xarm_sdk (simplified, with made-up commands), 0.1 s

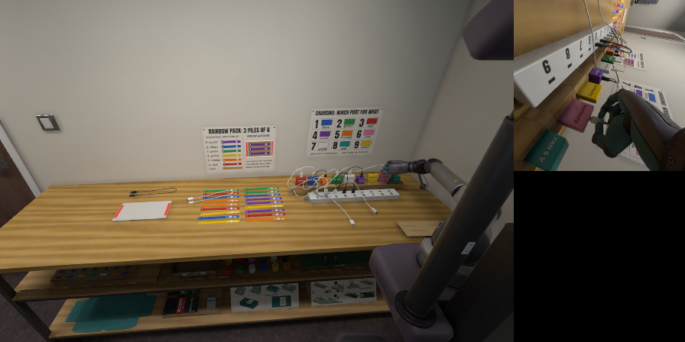R 782 -194 119, 86 6 -51, -8 100 -1, 1, tips 16 35 106, 18 59 109, 7 45 63, -10 43 56, -22 42 51. Base. Camera -382 535 823, 85 1 -52, 0 -100 0
arm.set_servo_cartesian([781.7, -194.1, 118.7, -178.3, 59.6, -173.8])
arm.set_gripper_position(13)
arm.move_thumb(16.2, 35.1, 106.0)
arm.move_index(18.1, 58.6, 108.5)
arm.move_middle(6.7, 44.6, 62.7)
arm.move_ring(-10.0, 43.1, 55.8)
arm.move_little(-22.0, 42.0, 51.1)
base.move(0.0, 0.0, 0.0)

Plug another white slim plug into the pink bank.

arm.set_servo_cartesian([782.1, -195.8, 122.3, -178.1, 59.6, -173.6])
arm.set_gripper_position(0)
arm.move_thumb(20.3, 52.1, 96.9)
arm.move_index(22.7, 40.6, 95.6)
arm.move_ring(-10.1, 43.3, 55.6)
arm.move_little(-21.6, 42.1, 51.2)
base.move(0.1, 0.0, 0.0)
